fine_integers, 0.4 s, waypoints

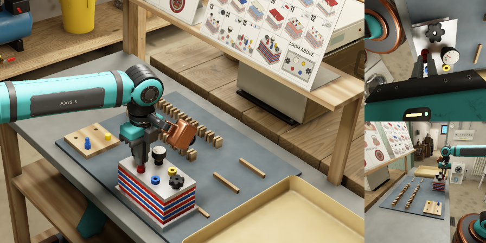R 521 -153 161, 0 0 -100, 100 0 0, 10. Base. Camera -331 -1087 1146, 60 56 -56, 71 -71 5
52147,-15259,16067,22236,22144,-26,1043,0,0,0

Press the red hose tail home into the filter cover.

52147,-15125,16052,22243,22161,-15,3140,5,18,2
